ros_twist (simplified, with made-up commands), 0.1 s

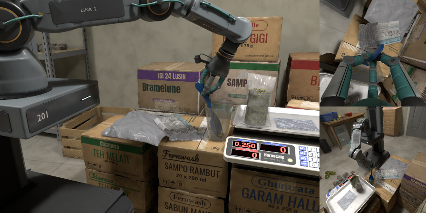R 473 473 578, -45 8 -89, 2 100 8, 0, tips 0 -12 146, 6 4 146, -5 4 146. Camera 658 -491 826, -35 89 -30, 93 36 -2

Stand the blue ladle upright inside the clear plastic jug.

twist: {linear: {x: -0.009, y: 0.002, z: -0.002}, angular: {x: 0.01, y: 0.05, z: 0.00}}
gripper: {position: 0.013}
thumb: {thumb_x: 0.000, thumb_y: 0.000, thumb_z: 0.000}
index: {index_x: 0.000, index_y: 0.000, index_z: 0.000}
middle: {middle_x: 0.000, middle_y: 0.000, middle_z: 0.000}
